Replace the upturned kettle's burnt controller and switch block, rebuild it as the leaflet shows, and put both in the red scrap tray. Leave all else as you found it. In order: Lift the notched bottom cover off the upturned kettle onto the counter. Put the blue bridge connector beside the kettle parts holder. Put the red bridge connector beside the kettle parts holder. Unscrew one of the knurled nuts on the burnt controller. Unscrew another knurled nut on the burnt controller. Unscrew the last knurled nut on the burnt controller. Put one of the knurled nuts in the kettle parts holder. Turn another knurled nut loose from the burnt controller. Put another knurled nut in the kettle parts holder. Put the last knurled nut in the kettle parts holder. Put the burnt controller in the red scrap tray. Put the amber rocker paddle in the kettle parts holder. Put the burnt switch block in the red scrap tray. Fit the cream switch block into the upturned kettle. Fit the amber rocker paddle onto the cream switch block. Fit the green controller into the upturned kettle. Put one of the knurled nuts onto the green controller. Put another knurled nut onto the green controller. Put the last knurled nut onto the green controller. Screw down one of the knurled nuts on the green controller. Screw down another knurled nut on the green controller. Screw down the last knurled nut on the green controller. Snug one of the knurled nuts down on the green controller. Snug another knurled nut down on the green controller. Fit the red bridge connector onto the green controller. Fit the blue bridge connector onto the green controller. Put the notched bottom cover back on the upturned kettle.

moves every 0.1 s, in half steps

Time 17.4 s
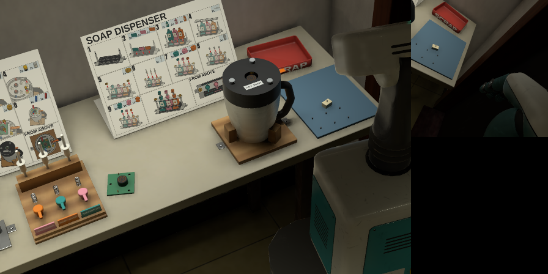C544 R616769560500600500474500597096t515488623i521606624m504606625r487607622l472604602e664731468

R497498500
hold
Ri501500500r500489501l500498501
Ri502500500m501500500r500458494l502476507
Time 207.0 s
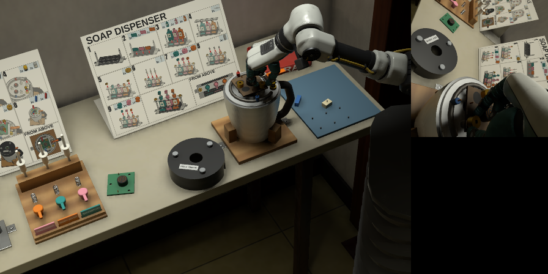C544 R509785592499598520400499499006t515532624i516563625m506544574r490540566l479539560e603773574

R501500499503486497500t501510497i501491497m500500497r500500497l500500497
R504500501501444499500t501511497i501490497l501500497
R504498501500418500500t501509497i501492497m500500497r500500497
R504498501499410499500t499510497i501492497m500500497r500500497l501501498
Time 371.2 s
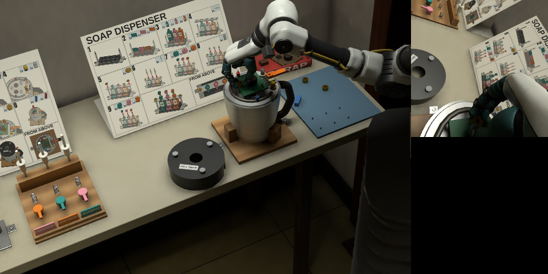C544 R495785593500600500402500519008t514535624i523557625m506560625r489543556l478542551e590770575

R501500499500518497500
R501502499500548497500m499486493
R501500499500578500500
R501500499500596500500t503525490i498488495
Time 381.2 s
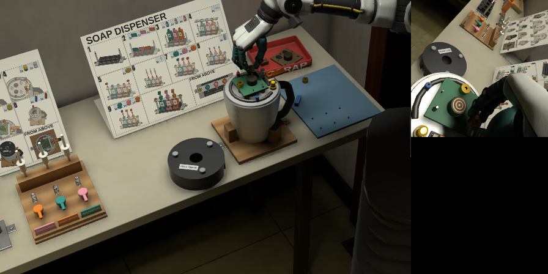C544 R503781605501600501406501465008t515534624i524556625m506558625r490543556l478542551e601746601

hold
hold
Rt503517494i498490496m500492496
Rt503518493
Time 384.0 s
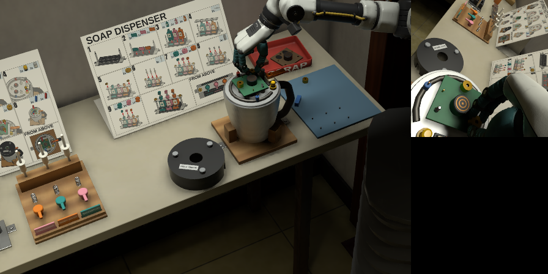C544 R503785605501600500402501479008t515534624i524556625m506557625r490543556l478542551e603748600

R500502500500586500500
R500500500501596499500t503517494i498491496m500494497
R500498500501582499500i498490496
R500494500501548499500m500493497
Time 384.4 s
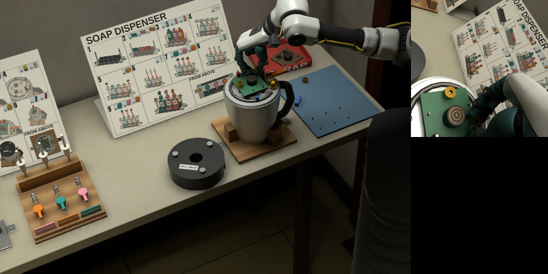C544 R503785605501600500407501536008t515534624i524556625m506558625r490543556l478542551e602761589

R500490500500518500500t503519493i498489496m500492496
hold
hold
hold
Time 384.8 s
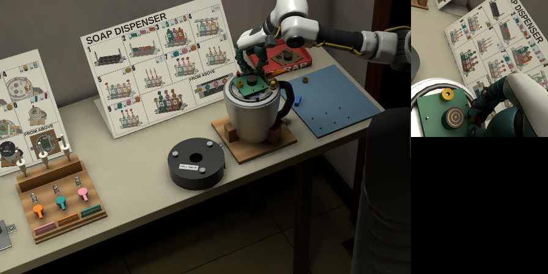C544 R503784605501600499408501539008t515534624i525556625m507558625r490543556l478542551e601762587

R500494497t501510497i498494498m499495498
R499496499t500501500i500499500m500499500
R500498500t500498500i500502500m500502500
Rt500496500i500504500m500504500
R501498499t500494500i500509500m500508500r500499502l500499501
Rt500494500i500510500m500507500r500499504l501498503
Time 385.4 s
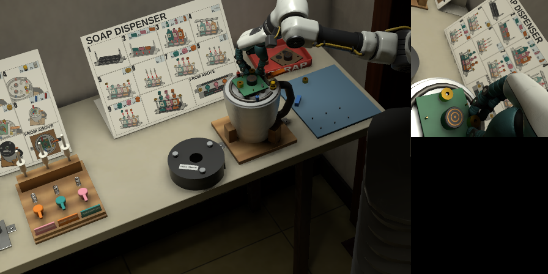C544 R503784606501600500408501539017t515530624i525561625m506562625r490542556l478542551e601762587

Rt500497500i499507500r500498507l501497504
Ri499502500l501499505
R499486499501498499500t500501500r500500503
R501468504503496497500r500500502l500499503
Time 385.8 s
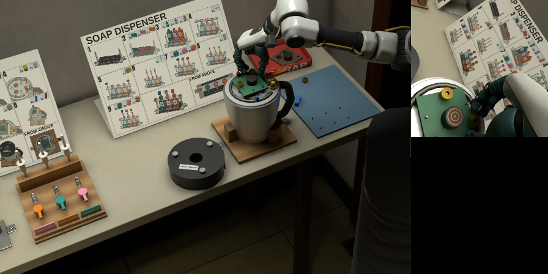C544 R503784606501600500408501539025t515527624i524567625m507567625r490541563l479539556e601762587

R504462524504486493500r500500502l500500502
R510472549507472487500r500500502l500500502
R520496568504460482500r500500502
R532522576500452480500
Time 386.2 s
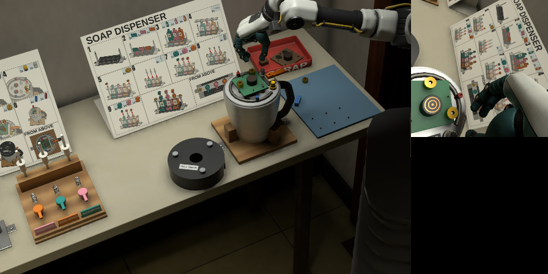C544 R506779615509599504403508522025t515527624i524567625m507567625r490541565l478539559e602750598

R540544573494452483500
R544556566491454489500
R550562558489458494500
R555568552489462500500
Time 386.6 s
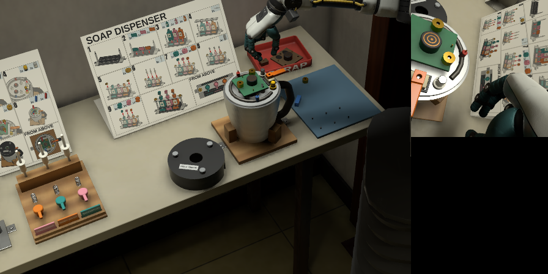C544 R515791629517598503402517489025t515527624i524567625m507567625r490540566l478539559e605740605

R561570549489466506500
R565572548492470509500
R567570543493476510500
R567568538494480511500
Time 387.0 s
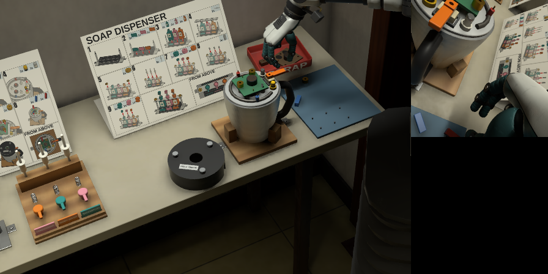C544 R527806639512599499406511468025t515527624i524567625m507567625r490540566l478539559e608737606

R562562531497484511500
R557554528500488511500
R550546521501492510500
R543540517503494508500
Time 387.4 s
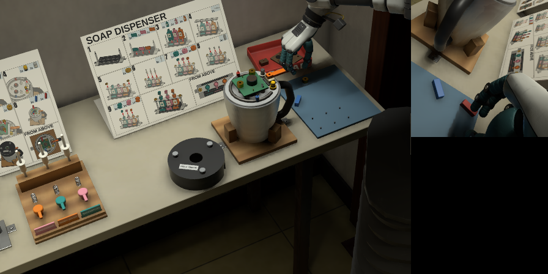C544 R539818646504600499409503460025t515527624i524567625m507567625r490540566l478539559e609738605

R531534511503496506500
R521528507501498504500
R511520500
hold
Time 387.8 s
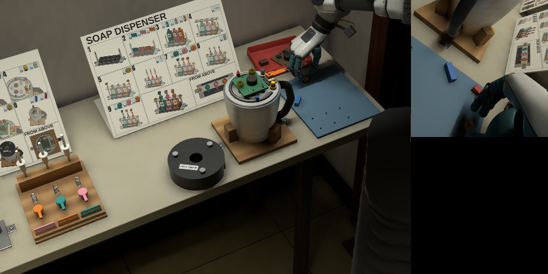C544 R544825648500600500409500458025t515527624i524567625m507567625r490540566l478539559e608741604

R500498497
hold
hold
R501508499
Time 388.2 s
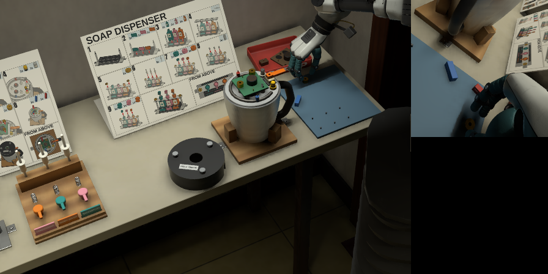C544 R544825648501600500409501458025t515527624i524567625m507567625r490540566l478539559e607742604

R501518499503500500500
R500520497
R500516497
R499510496
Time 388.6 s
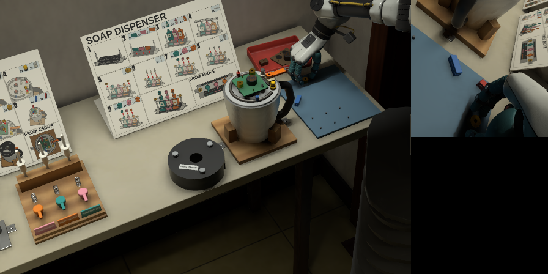C544 R544830648501600501409501458025t515527624i524567625m507567625r490540566l478539559e604745602

R501506496t500505500i500495500m500495500
R501502496
Rt500505500i500495500m500495500
Rt500505500i500494500m500495500
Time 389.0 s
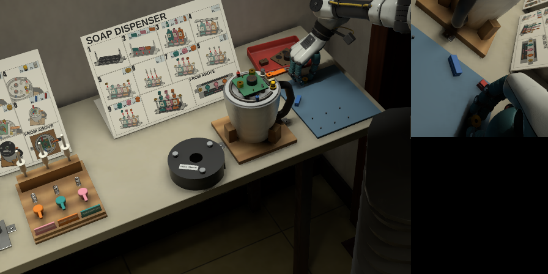C544 R543830648500600501409500458016t515531625i524563626m507562625r490540566l478539559e603746601

Rt500505500i500494500m500495500
Rt501507498i499495499m499497499
Rt502522491i498490495m499490494r500500498l501500498
Rt504533484i497485493m499484491r500500497
